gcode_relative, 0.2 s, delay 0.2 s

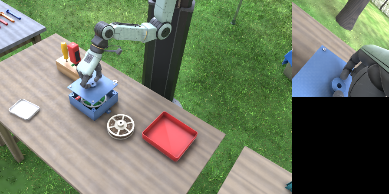R 477 -270 132, 0 1 -100, 91 -41 -1, 16, tips 22 32 129, 24 80 131, 8 54 76, -13 51 68. Camera 1288 113 1021, -67 -10 -74, -22 97 7

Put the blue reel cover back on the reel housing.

G91 G1 X-0.5 Y-0.5 Z-11.2 A0.3 B-0.4 C-0.3 S1.0
